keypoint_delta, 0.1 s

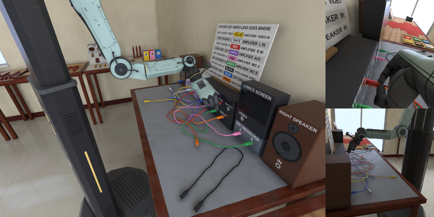R 246 416 746, 41 91 6, 13 0 -99, 0, tips 20 46 128, 25 64 130, 8 52 78, -14 50 69. Base. Camera 1310, -3 49 87, 100 6 0

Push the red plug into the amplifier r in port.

R509496504502500505503500497t505519489i504483488m500500499r500500499 B500500500
